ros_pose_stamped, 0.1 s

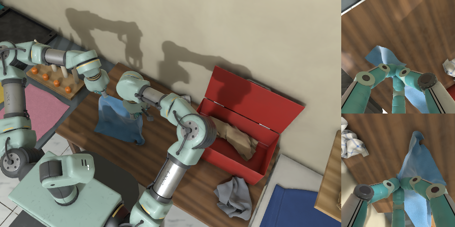R 444 22 210, 22 -1 -98, -62 77 -14, 3, tips 0 -6 147, 9 7 147, -9 6 147. L 446 196 211, 22 0 -98, 98 -1 22, 0, tips 0 2 148, 6 -5 148, -7 -3 144. Base. Camera -84 -304 1232, 49 18 -85, 49 -87 10
right_pose: {position: {x: 0.4442, y: 0.0223, z: 0.2101}, orientation: {x: -0.335, y: 0.936, z: -0.039, w: 0.103}}
right_gripper: {position: 0.0032}
right_thumb: {thumb_x: 0.0000, thumb_y: -0.0061, thumb_z: 0.1468}
right_index: {index_x: 0.0089, index_y: 0.0072, index_z: 0.1466}
right_middle: {middle_x: -0.0094, middle_y: 0.0063, middle_z: 0.1467}
left_pose: {position: {x: 0.4455, y: 0.1959, z: 0.2105}, orientation: {x: 0.706, y: 0.700, z: 0.077, w: 0.080}}
left_gripper: {position: 0.0000}
left_thumb: {thumb_x: 0.0000, thumb_y: 0.0024, thumb_z: 0.1475}
left_index: {index_x: 0.0063, index_y: -0.0050, index_z: 0.1480}
left_middle: {middle_x: -0.0074, middle_y: -0.0028, middle_z: 0.1440}
base: {forward: 0.0000, left: 0.0000, turn_left: 0.000}

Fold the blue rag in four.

right_pose: {position: {x: 0.4688, y: 0.0218, z: 0.1908}, orientation: {x: -0.334, y: 0.935, z: -0.044, w: 0.114}}
right_gripper: {position: 0.0279}
right_thumb: {thumb_x: 0.0000, thumb_y: 0.0190, thumb_z: 0.1293}
right_index: {index_x: -0.0195, index_y: -0.0119, index_z: 0.1220}
right_middle: {middle_x: 0.0209, middle_y: -0.0121, middle_z: 0.1215}
left_pose: {position: {x: 0.4691, y: 0.1955, z: 0.1921}, orientation: {x: 0.705, y: 0.699, z: 0.085, w: 0.089}}
left_gripper: {position: 0.0336}
left_thumb: {thumb_x: 0.0000, thumb_y: -0.0242, thumb_z: 0.1285}
left_index: {index_x: -0.0258, index_y: 0.0147, index_z: 0.1193}
left_middle: {middle_x: 0.0182, middle_y: 0.0102, middle_z: 0.1239}
